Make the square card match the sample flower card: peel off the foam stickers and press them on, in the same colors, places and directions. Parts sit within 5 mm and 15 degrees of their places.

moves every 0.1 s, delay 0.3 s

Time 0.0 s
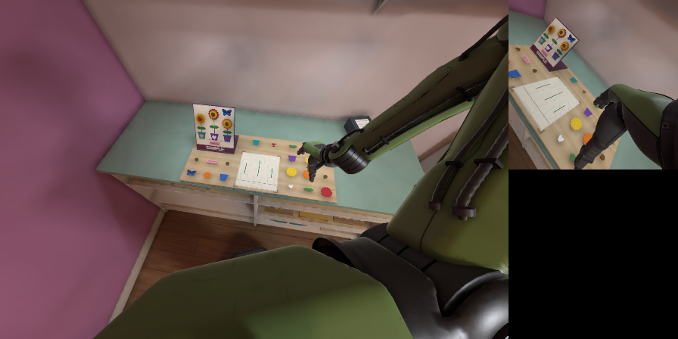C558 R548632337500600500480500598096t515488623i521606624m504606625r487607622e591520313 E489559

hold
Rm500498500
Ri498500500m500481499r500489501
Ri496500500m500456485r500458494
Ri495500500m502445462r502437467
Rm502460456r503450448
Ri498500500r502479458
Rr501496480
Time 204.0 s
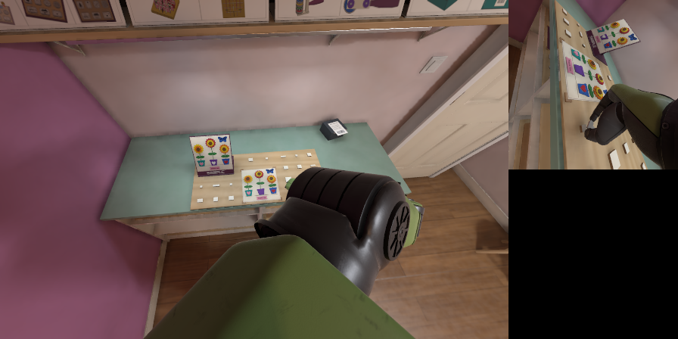C557 R551706351513596526419496558008t515530624i515562625m507544568r490541560e590606287 E454557

R500500500
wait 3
R500499499
hold
hold
Rt499504499
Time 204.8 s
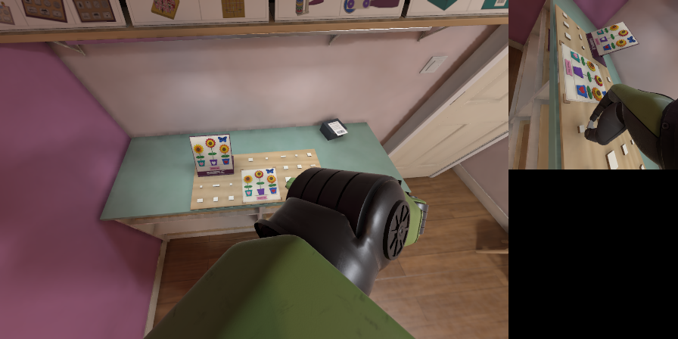C557 R551705351512596526418495557008t515530624i515562625m507544568r490541560e591604287 E454557

hold
R496499500
R489498501501498500500
R480497501502497500500
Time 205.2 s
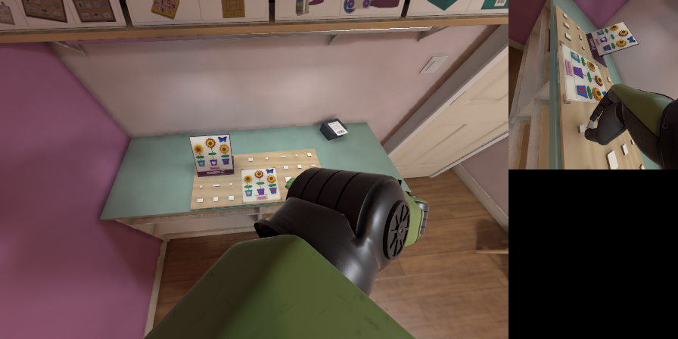C557 R551705351512596526418495557007t514530624i515562625m507544568r490541560e591604287 E454557

R471496500503498500500t501504499
R462497500503499501500
R453498501503500501500m500500501r500500501
R449499501503501501500t501503499
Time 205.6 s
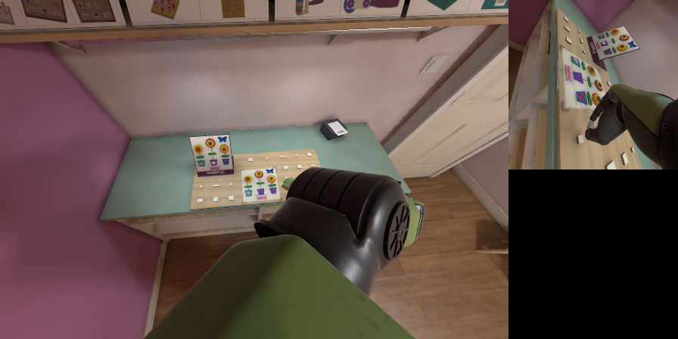C557 R545704351512595528417494555007t514531624i515562625m507544568r490541560e590605287 E454557

R447500501502502501500
R453504501500503500500
R463507501499503499500
R475511500498503498500
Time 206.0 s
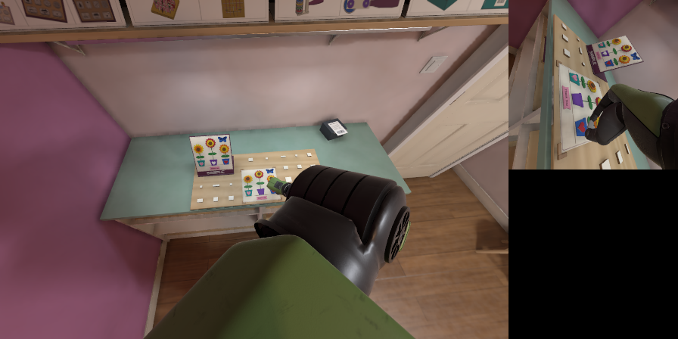C557 R525704352511594532417490555007t514531624i515562625m507544568r490541561e582614283 E454557

R485513500497504498500
R493510500497503498500
R497504500
R499501499
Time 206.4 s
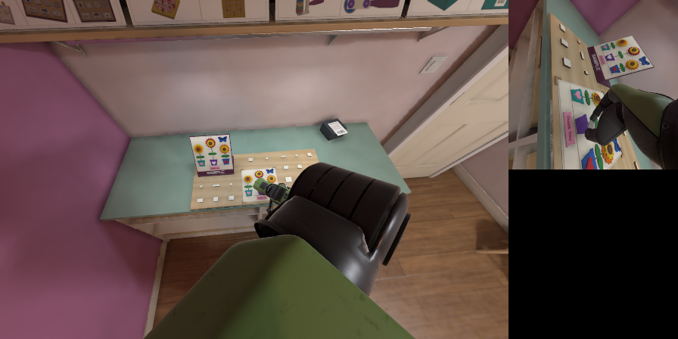C557 R511707353514594530420493560007t514531624i515562625m507544568r490541561e569624280 E454557

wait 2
R500501500t500501500i500498500
R500502500t500501500i500499500
Rt500498500i500501500
Rt500497500i500503500
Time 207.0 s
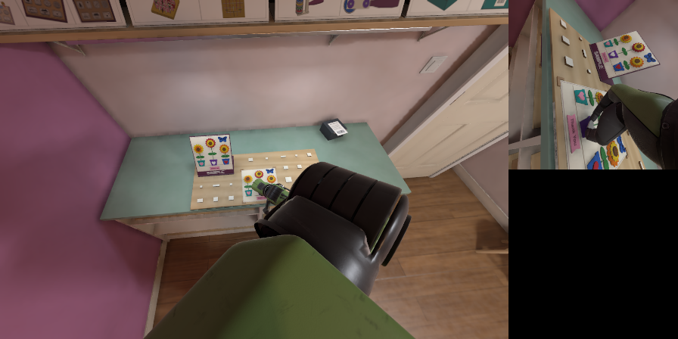C557 R509709353516595528421495561007t514531624i515562625m507544568r490541561e564626280 E454557

Rt500496500i500504500
hold
R502495499500499500500t501497500
R503490498501499500500
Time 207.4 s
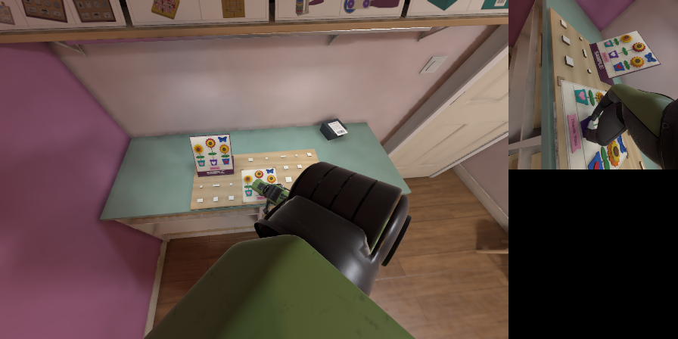C557 R509710353516595528421495561010t514529624i515563625m507544568r490541561e564626280 E454557

R502492498i500502500m500500502r500499502
Rr500499503
R500499500m500500502r500499504
Rm499500502
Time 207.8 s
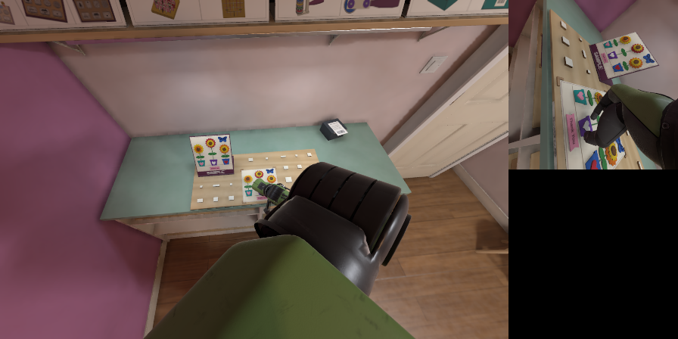C557 R510708352516595529420495560015t515525624i515566625m507544569r490541561e566625280 E454557

R501500499500500499500m499500502r500500502
R507502494498500495500m500500502
R511504490496501491500m500500502
R508508493496501493500m500500502
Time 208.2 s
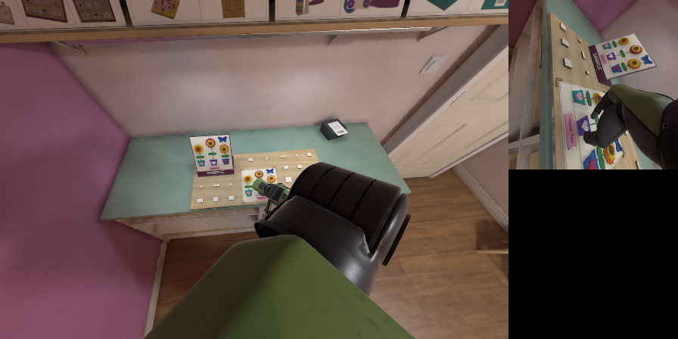C557 R510707352516595529420495560016t515525624i515568625m507544571r490540565e567625280 E454557

R503511497498501497500
R500508500499501499500
hold
Ri500503501
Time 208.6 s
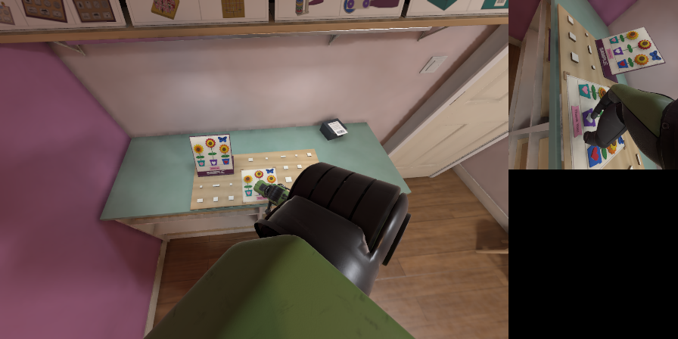C557 R514709349524594524421505561016t515525624i515569625m506543573r490540566e567625279 E454557

Ri500504501
R502505498t500495500i500509501
R502498498500500499500t500489500i500518501
R502489499500500500500i501519501
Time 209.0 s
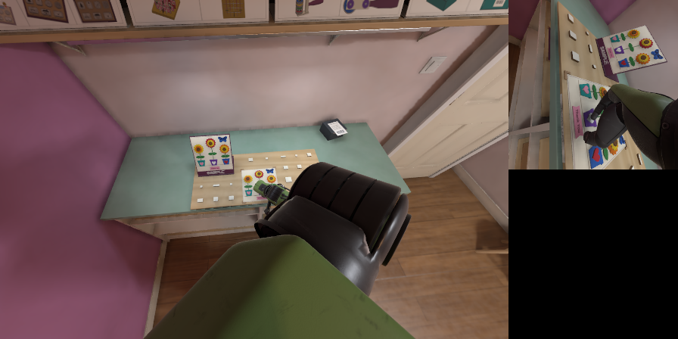C557 R513709350524594524421504561015t515525624i515566625m506543574r490540566e566626280 E454557

R500482501499505503500
R501480500497511506500i500500499
R502480501496514506500i499495500
R503480502495515506500
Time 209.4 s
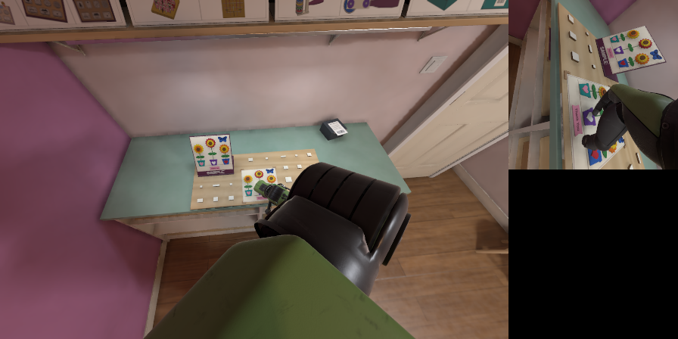C557 R514707349524594524421504561031t515516624i515582626m506543574r490540566e568625279 E454557

R504480504496516505500i500497500
R506481506496516505500
R507482506497515504500
R508482505497515504500
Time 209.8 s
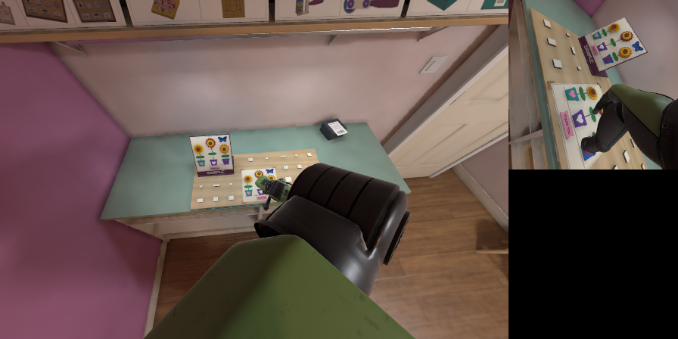C557 R515699349519597515434502575033t515514624i515581625m506543574r490540566e573621281 E454557

R509482505498516504500
R509483506498516503500
R509483506499516503500
R509483506499516503500
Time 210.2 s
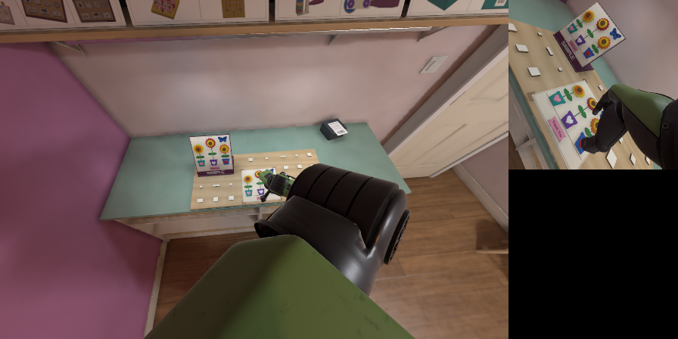C557 R517691351515599506453502588033t515514624i515579625m506543574r490540566e578617286 E454557

R509483506500516503500
R508483505501516504500
R508484505501516504500
R508486504501514503500
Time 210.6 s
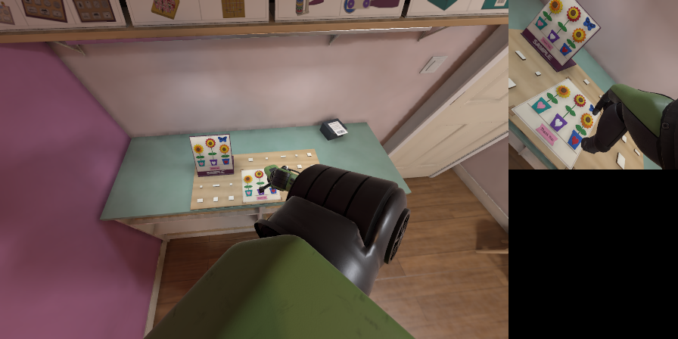C557 R521683353511599500476502597033t515514624i515579625m506543574r490540566e582612290 E454557

R504491502501508501500
R501497501
hold
R500500500500500500500
